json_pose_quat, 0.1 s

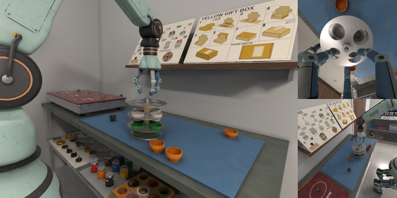R 431 21 211, 0 1 -100, 46 -89 -1, 61, tips 0 -39 146, 33 18 146, -33 19 146. Base. Camera -63 -448 291, 72 68 -17, 69 -72 2
{"arm": {"position": [0.431, 0.021, 0.211], "rotation": [0.004, -0.971, -0.237, 0.001], "gripper": 0.061, "thumb": [0.000, -0.039, 0.146], "index": [0.033, 0.018, 0.146], "middle": [-0.033, 0.019, 0.146]}, "base": [0.000, 0.000, 0.000]}

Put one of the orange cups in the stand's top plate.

{"arm": {"position": [0.415, -0.019, 0.221], "rotation": [0.004, -0.969, -0.246, 0.001], "gripper": 0.063, "thumb": [0.000, -0.040, 0.147], "index": [0.034, 0.020, 0.146], "middle": [-0.034, 0.019, 0.146]}}
